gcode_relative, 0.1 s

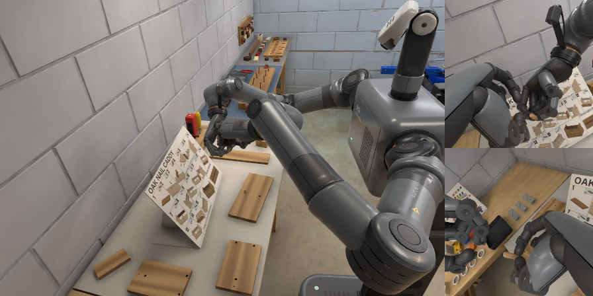R 517 21 363, -67 60 -44, 74 53 -41, 0, tips 17 37 107, 25 54 109, 6 45 64, -14 43 57. L 505 45 418, 23 -40 -89, -93 17 -32, 6, tips 18 -30 107, 25 -63 109, 6 -44 75, -13 -40 66. Base. Camera 414 756 892, 14 -81 -57, -99 -11 -8

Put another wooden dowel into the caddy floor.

T2 G91 G1 X0.8 Y-2.1 Z-3.6 A0.2 B-0.6 C0.2 S6.8
